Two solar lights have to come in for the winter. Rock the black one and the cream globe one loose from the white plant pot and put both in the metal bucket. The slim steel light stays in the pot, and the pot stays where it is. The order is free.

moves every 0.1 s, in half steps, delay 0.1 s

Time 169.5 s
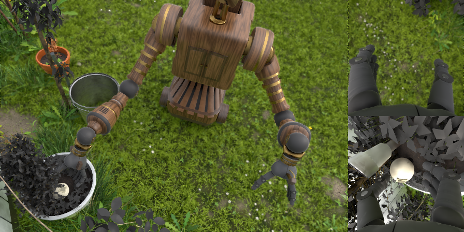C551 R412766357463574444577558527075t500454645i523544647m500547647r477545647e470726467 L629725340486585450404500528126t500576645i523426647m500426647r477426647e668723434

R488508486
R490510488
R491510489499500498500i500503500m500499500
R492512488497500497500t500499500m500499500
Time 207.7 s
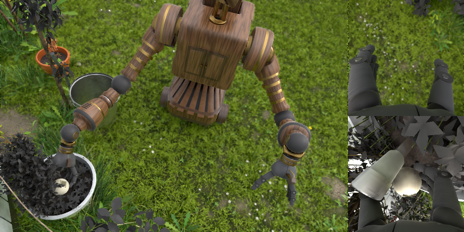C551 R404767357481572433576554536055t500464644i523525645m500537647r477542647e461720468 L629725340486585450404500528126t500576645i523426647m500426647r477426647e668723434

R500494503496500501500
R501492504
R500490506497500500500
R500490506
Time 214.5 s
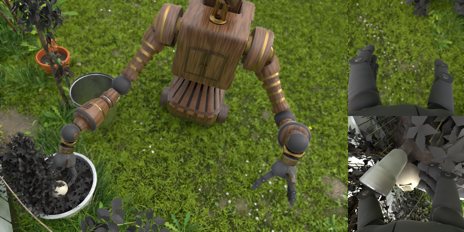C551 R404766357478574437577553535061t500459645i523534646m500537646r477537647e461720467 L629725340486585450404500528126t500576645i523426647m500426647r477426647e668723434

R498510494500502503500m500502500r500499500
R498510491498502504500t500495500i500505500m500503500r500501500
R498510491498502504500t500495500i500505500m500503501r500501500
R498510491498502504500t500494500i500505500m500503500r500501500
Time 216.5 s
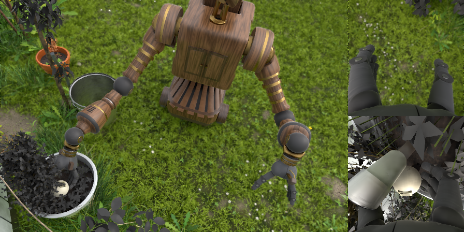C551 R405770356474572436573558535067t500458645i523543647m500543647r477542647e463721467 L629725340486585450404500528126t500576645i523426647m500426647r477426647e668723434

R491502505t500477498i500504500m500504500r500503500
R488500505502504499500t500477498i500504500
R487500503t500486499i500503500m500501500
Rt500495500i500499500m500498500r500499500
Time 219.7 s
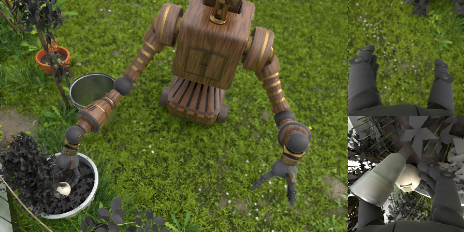C551 R406769357476575439577553536060t500460644i523535647m500538646r477541647e463721467 L629725340486585450404500528126t500576645i523426647m500426647r477426647e668723434

R502510493t500491501i500510500m500507500r500508499
R499512493t500493500i500507500r500505499
R498514494502498499500t500494501m500503500
R496514493r500498500
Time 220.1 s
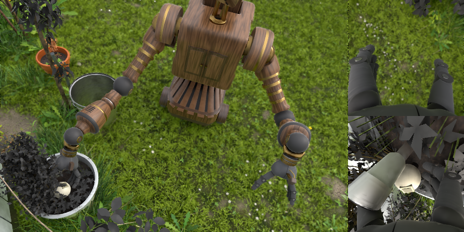C551 R406770356478576439576553538071t500455645i523545647m500544647r477550646e463719465 L629725340486585450404500528126t500576645i523426647m500426647r477426647e668723434

hold
Rt500493500r500497501
Rt500498500i500501500m500501500
Rt500503500i500498500m500498500r500498500
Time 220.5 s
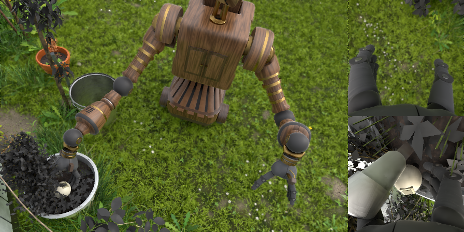C551 R406771355478576439576553538072t500455645i523546647m500544647r477548646e463719464 L629725340486585450404500528126t500576645i523426647m500426647r477426647e668723434

Rt500508499i500495500m500495500r500495500
R499508498t500518498i500490500m500490500r500490500
Rt500528494i500484498m500484498r500484499
R503502497t500528493i500484498m500483498r500483498
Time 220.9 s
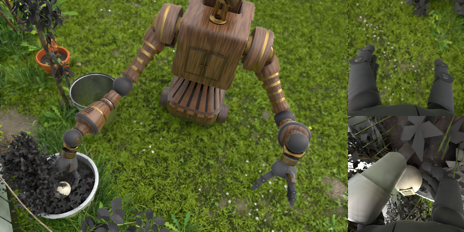C551 R406771355478576439576553538059t500463644i523538647m500540647r477543647e463718463 L629725340486585450404500528126t500576645i523426647m500426647r477426647e668723434

Rt500527492i500487498m500479496r500480497
Rt500527492i500495500m500477496r500478497
Rt500527492i500501501r500477497
Ri500504501
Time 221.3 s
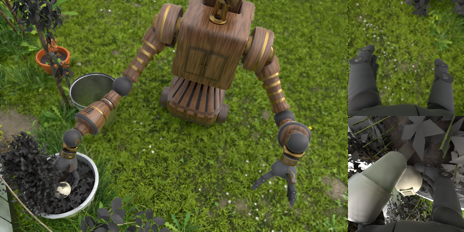C551 R406771355478576439576552538056t500466644i523525645m500540647r477542647e463718463 L629725340486585450404500528126t500576645i523426647m500426647r477426647e668723434

hold
Ri500501500
R502504499
hold
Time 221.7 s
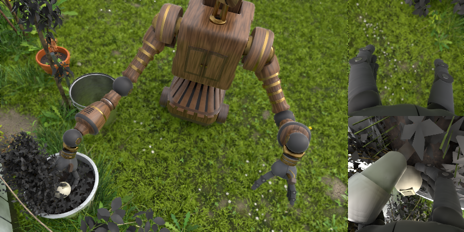C551 R406771355478576439576552538056t500466644i523528646m500539647r477542647e463718463 L629725340486585450404500528126t500576645i523426647m500426647r477426647e668723434

hold
R503500500
R501498502498500501500
R501494502497502503500
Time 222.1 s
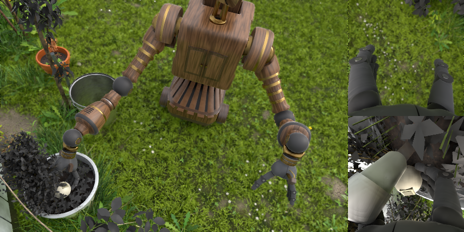C551 R406771355477576439576553537056t500466644i523528646m500540647r477542647e463719464 L629725340486585450404500528126t500576645i523426647m500426647r477426647e668723434

R500492503
R500490503497502500500
R500490503497502500500
R501490502t500526492i500493498m500479496r500479497
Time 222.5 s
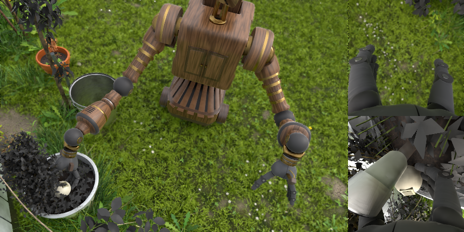C551 R406770356476575438577554535056t500466644i523528646m500540647r477542647e463720466 L629725340486585450404500528126t500576645i523426647m500426647r477426647e668723434

R501490502498502501500
R501492502497502503500
R501494502497502500500
R501494502
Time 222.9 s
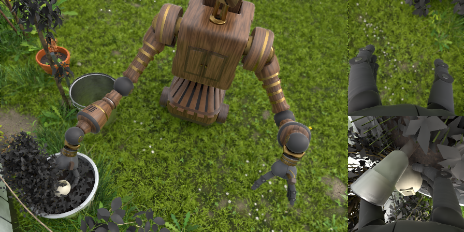C551 R406768356474574438576555534056t500466644i523521644m500540647r477543647e464722467 L629725340486585450404500528126t500576645i523426647m500426647r477426647e668723434

hold
hold
hold
hold
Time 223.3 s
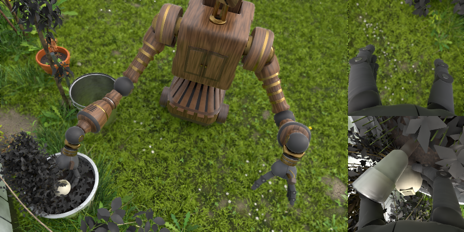C551 R406768356475574437577555533056t500466644i523521644m500540647r477543647e464722467 L629725340486585450404500528126t500576645i523426647m500426647r477426647e668723434

hold
R500496497
hold
hold
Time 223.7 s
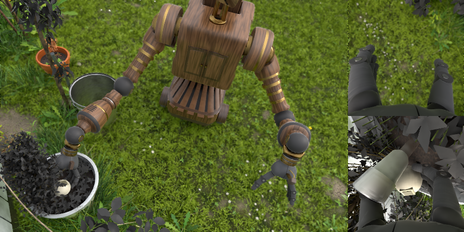C551 R406768356475574437577555533056t500466644i523521644m500540647r477543647e464722467 L629725340486585450404500528126t500576645i523426647m500426647r477426647e668723434

hold
hold
R501496502498502501500
R503492503497504503500
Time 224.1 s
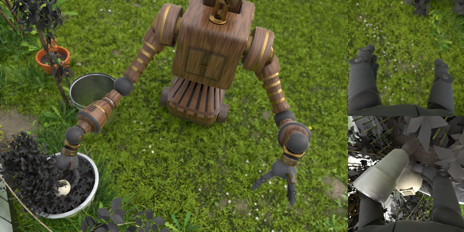C551 R406767356474574437577555533056t500466644i523521644m500540647r477543647e464722467 L629725340486585450404500528126t500576645i523426647m500426647r477426647e668723434

R503490503497504503500
R503490503498504501500
R503490503497504500500
R503488503496504501500
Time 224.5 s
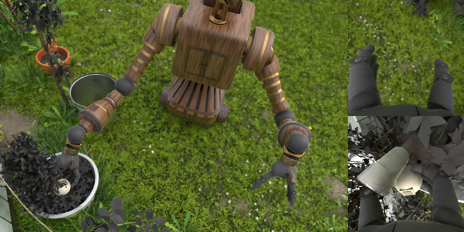C551 R407766357471572437577556529056t500466644i523521644m500540647r477543647e464724469 L629725340486585450404500528126t500576645i523426647m500426647r477426647e668723434

R503488503497504503500
R503490503498504501500
R501494502
R500496500497502500500
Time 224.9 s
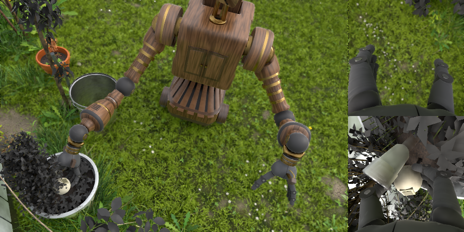C551 R407764357469571437577557526056t500466644i523521644m500540647r477543647e465725470 L629725340486585450404500528126t500576645i523426647m500426647r477426647e668723434

R500496500
hold
hold
R500494500
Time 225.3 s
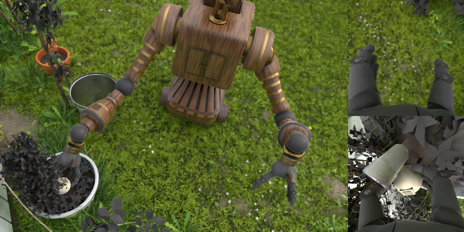C551 R407764357469570436578558525056t500466644i523521644m500540647r477543647e465726470 L629725340486585450404500528126t500576645i523426647m500426647r477426647e668723434

R500492500
R500490503498500501500
R500488503
hold
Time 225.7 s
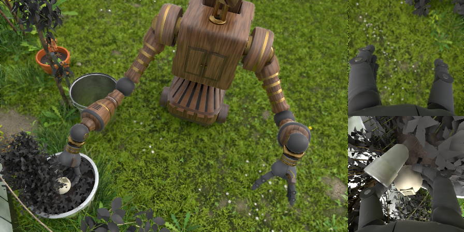C551 R408763358469570436577558526056t500467644i523521644m500540647r477543647e465726471 L629725340486585450404500528126t500576645i523426647m500426647r477426647e668723434

Rt500525493m500477496r500477496
hold
hold
R500492500496498501500
R501494502494496502500
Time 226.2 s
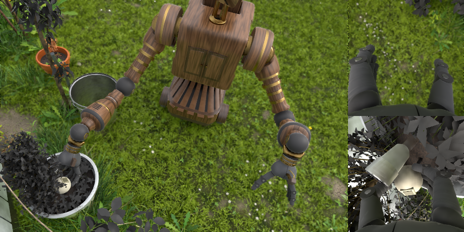C551 R407763358469569435577559526056t500467644i523521644m500541647r477544647e465726472 L629725340486585450404500528126t500576645i523426647m500426647r477426647e668723434

R503494503495494504500
R503494503497494503500
hold
R500498500498498501500
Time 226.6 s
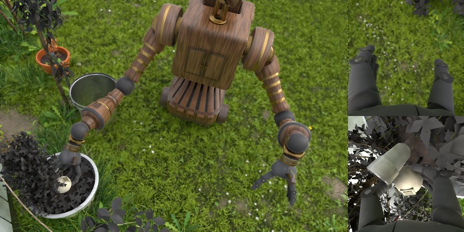C551 R408762358470567433575561527056t500467644i523521644m500541647r477544647e464727474 L629725340486585450404500528126t500576645i523426647m500426647r477426647e668723434

hold
hold
R501496502497502500500
R503494503496504501500
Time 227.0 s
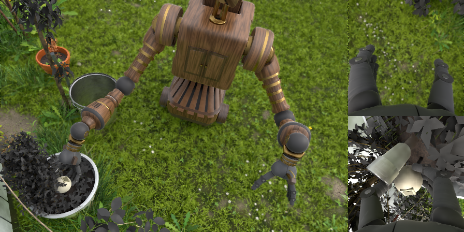C551 R408762358469567432574561527056t500467644i523521644m500541647r477544647e465728474 L629725340486585450404500528126t500576645i523426647m500426647r477426647e668723434

R504494505497506503500
R505492503497506503500
R505490503497504503500
R505490503497504503500
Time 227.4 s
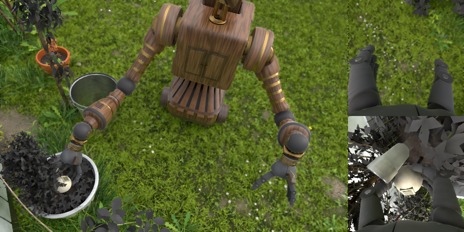C551 R408762359466565432574563523056t500467644i523521644m500540647r477543647e466729475 L629725340486585450404500528126t500576645i523426647m500426647r477426647e668723434

R504490502
hold
hold
R503492503496500498500
R501492504
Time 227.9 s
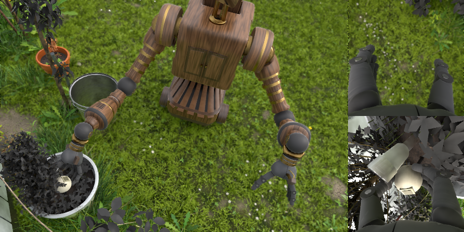C551 R408762359465565432574563522055t500467644i523521644m500540647r477543647e466730476 L629725340486585450404500528126t500576645i523426647m500426647r477426647e668723434

R500494506497500497500
R498494504496500495500
hold
hold
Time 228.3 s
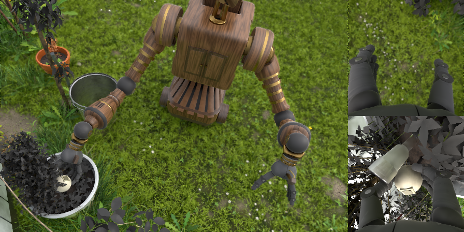C551 R408762360466564431575562520055t500467644i523521644m500540647r477543647e465730477 L629725340486585450404500528126t500576645i523426647m500426647r477426647e668723434

hold
R500494503499500498500
R500492506
R500490506497500497500
R500490506
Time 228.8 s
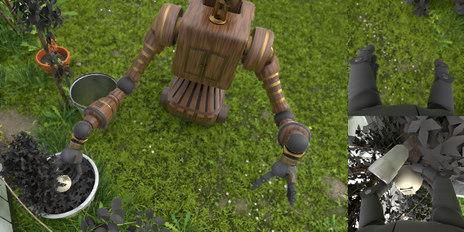C551 R408762360466564430576562520055t500468644i523521644m500540647r477543647e465730477 L629725340486585450404500528126t500576645i523426647m500426647r477426647e668723434

hold
Rt500521493m500476495
hold
hold
R500496500t500510497m500488498r500488499
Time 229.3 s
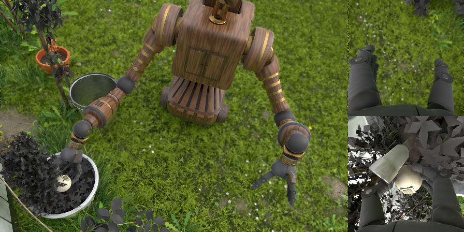C551 R408761360467563430576562520053t500470644i523521644m500540647r477543647e465730478 L629725340486585450404500528126t500576645i523426647m500426647r477426647e668723434

R500500500t500499500m500500501r500499500
Rt500498500i500502500m500501500r500501500
Rt500497500i500503500m500502500r500502500
Rt500496500i500505500m500503499r500503500
Rt500488501i500514502m500507500r500507500
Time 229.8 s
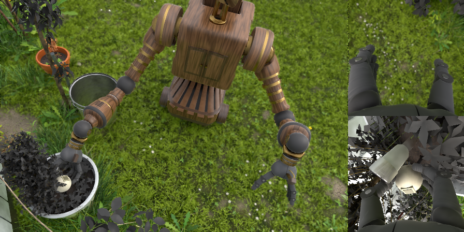C551 R408761360467563430576562520058t500468644i523523644m500543647r477546647e465730478 L629725340486585450404500528126t500576645i523426647m500426647r477426647e668723434

Rt500485501i500517502m500509499r500507500
Rt500485500i500515502m500508499
Rt500488500i500510501m500506499r500502500
Rt500491500r500498500
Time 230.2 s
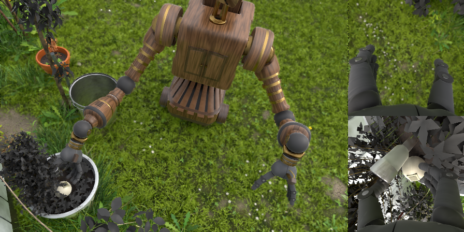C551 R408761360467563430576562520078t500455645i523539646m500551646r477552647e465730478 L629725340486585450404500528126t500576645i523426647m500426647r477426647e668723434

Rt500499500m500496500r500495500
Rt500503500
Rt500505500m500494500r500495500
Rm500494500r500495500
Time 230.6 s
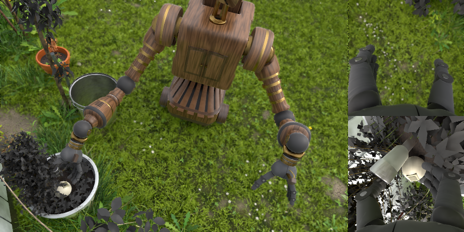C551 R408761360467563430576562520079t500452645i523542646m500548646r477548647e465730478 L629725340486585450404500528126t500576645i523426647m500426647r477426647e668723434

Rt500501500i500499500m500499500r500499500
Rt500508500i500496500m500496500r500496500
Rt500516499i500492500m500492500r500492500
Rm500491500r500491500
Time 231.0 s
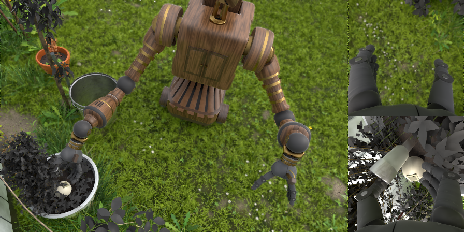C551 R408761360467563430576562520066t500460645i523539646m500543646r477543647e465730478 L629725340486585450404500528126t500576645i523426647m500426647r477426647e668723434

Rt500508499i500498500m500494500
Rt500499500i500502500m500499500r500499500
R499504498504500499500t500493501i500505500m500503500r500503500
R499512493510496497500t500492501
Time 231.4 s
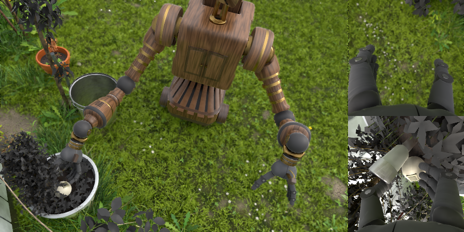C551 R408762360467564430576561520053t500467644i523537646m500537646r477537647e465730477 L629725340486585450404500528126t500576645i523426647m500426647r477426647e668723434

R499518490515494496500m500503500r500503500
R499520490515494496500t500494500i500503500m500503500r500503500
R499518490513494497500t500494500i500504500m500504500r500503500
R501516492509494498500t500494500r500503500
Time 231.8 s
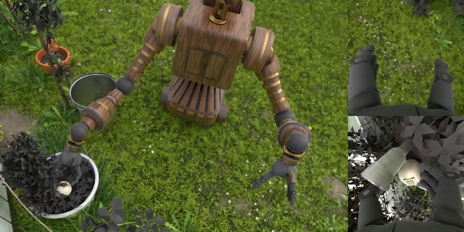C551 R408766358472572437577556531064t500459645i523541646m500541646r477541647e464725471 L629725340486585450404500528126t500576645i523426647m500426647r477426647e668723434

R499514493506494498500t500495500m500503500
R498516494506494498500t500495500i500503500
R496516493506494500500t500497500
R496518493504496502500
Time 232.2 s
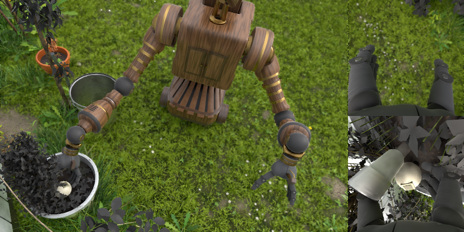C551 R407769357476575439576554536070t500455645i523542646m500543647r477543647e464721467 L629725340486585450404500528126t500576645i523426647m500426647r477426647e668723434

R496518493503498503500t500501500i500501500m500499500r500499500
R498518494i500499500
R497514497t500505500i500498500m500498500r500498500
R499510498t500507500i500497500m500497500r500496500
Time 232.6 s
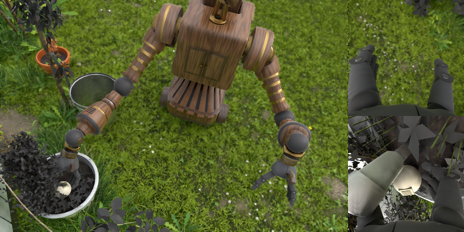C551 R407772355476576440575554538068t500455645i523541646m500541647r477543647e464719464 L629725340486585450404500528126t500576645i523426647m500426647r477426647e668723434

Rt500506500i500499500m500498500r500497500
Rt500503500m500499500
Rt500499500
Rt500506500i500497500m500497500r500495500
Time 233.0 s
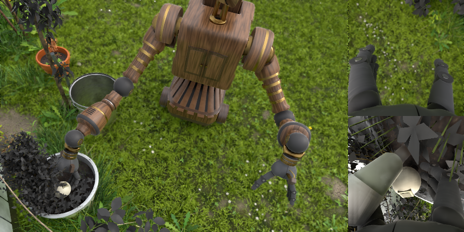C551 R406772355476576440575554538063t500459645i523539646m500539647r477541647e464719464 L629725340486585450404500528126t500576645i523426647m500426647r477426647e668723434

R500506500t500516498i500492499m500492499r500490499
Rt500526494i500487498m500487498r500485498
R500506500t500528493i500489498m500487498r500483497
Rt500530492i500492499m500483497r500479497
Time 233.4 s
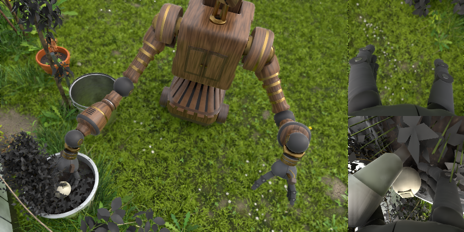C551 R406772355475576440575554538057t500462644i523527645m500537646r477541647e464719464 L629725340486585450404500528126t500576645i523426647m500426647r477426647e668723434

Ri500497500m500481497r500477496
Rt500529492i500500501r500476496
Ri500502501
hold
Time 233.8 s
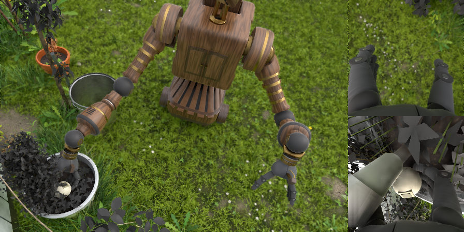C551 R406772355476576440575554538056t500463644i523526646m500537646r477541647e464719464 L629725340486585450404500528126t500576645i523426647m500426647r477426647e668723434

hold
R501504502
R501500502498502501500
R500496503
R500494503
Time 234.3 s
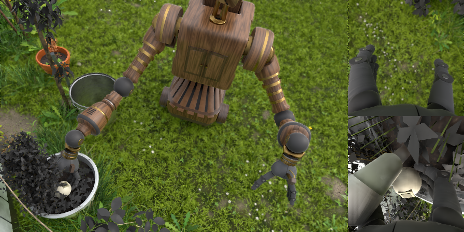C551 R406772356475576440575555537056t500463644i523526646m500537647r477541647e464720464 L629725340486585450404500528126t500576645i523426647m500426647r477426647e668723434

R498490501
R498488501497502500500
R500488503
R500490503497502500500
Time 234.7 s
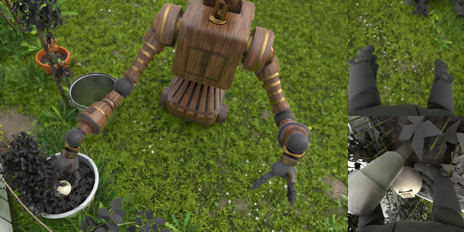C551 R406771356474575439576555536056t500464644i523526646m500538647r477541647e464721465 L629725340486585450404500528126t500576645i523426647m500426647r477426647e668723434

R500492503496502501500
R501492504497502503500
R501490504497502503500
R500490503496502501500
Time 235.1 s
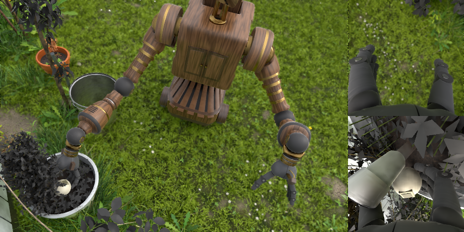C551 R406769357472573438576556533056t500464644i523526646m500538647r477541647e464723468 L629725340486585450404500528126t500576645i523426647m500426647r477426647e668723434

R500492503496502501500t500527492i500494498m500481496r500477496
R501492502
R503492503496502501500
R501492504
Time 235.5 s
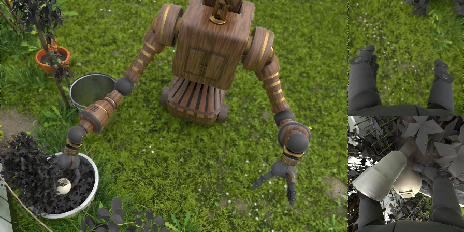C551 R407767357471572437576557530056t500464644i523520644m500538647r477541647e464724469 L629725340486585450404500528126t500576645i523426647m500426647r477426647e668723434

R501494504497500503500
R501494504497500503500
hold
R498496501498500501500
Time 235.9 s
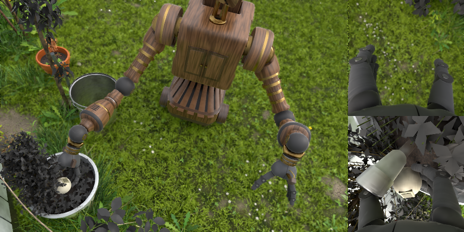C551 R407767358471571436576558530056t500464644i523520644m500538647r477541647e464725471 L629725340486585450404500528126t500576645i523426647m500426647r477426647e668723434

hold
hold
R500494503496502501500
hold
R500494506496502501500
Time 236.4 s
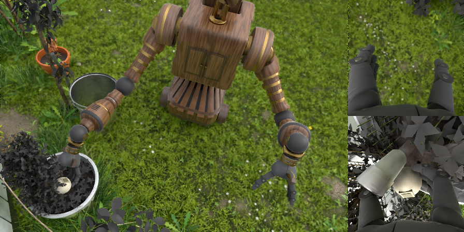C551 R407767358470570435576559528056t500464644i523520644m500538647r477541647e465726472 L629725340486585450404500528126t500576645i523426647m500426647r477426647e668723434

R500492506
R500490506497502503500
hold
R498488504
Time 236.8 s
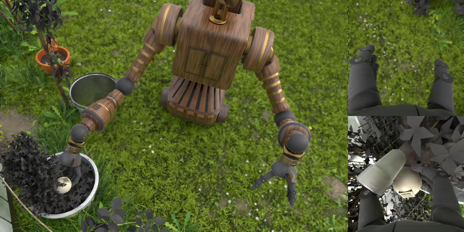C551 R407766358469569434576560527055t500464644i523520644m500537647r477542647e465727473 L629725340486585450404500528126t500576645i523426647m500426647r477426647e668723434

R498488504496500501500
R498488504
hold
hold
R497488503501498502500
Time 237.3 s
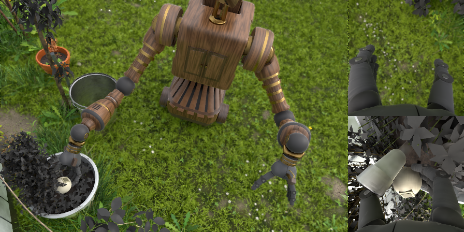C551 R407766358470568433576560527055t500465644i523520644m500537647r477542647e465727473 L629725340486585450404500528126t500576645i523426647m500426647r477426647e668723434

R497490500503496500500
R496490498503494500500
R496498498503494500500
R499500498503500500500
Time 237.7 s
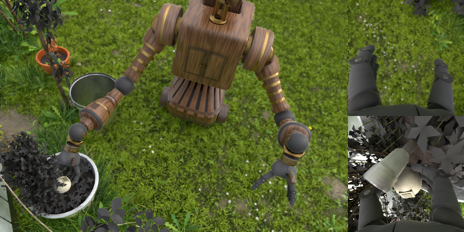C551 R407765358472570434575559531055t500465644i523520644m500537647r477542647e464726472 L629725340486585450404500528126t500576645i523426647m500426647r477426647e668723434

R500498500500506500500
R501498502498508501500
R501498502498508501500
hold
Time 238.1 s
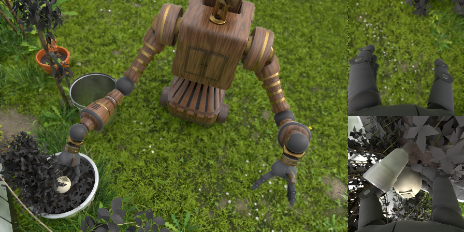C551 R407765358469570436577559527055t500465644i523520644m500537647r477542647e465726472 L629725340486585450404500528126t500576645i523426647m500426647r477426647e668723434

R500498500
hold
hold
R498496501500496503500
R498492501498492504500
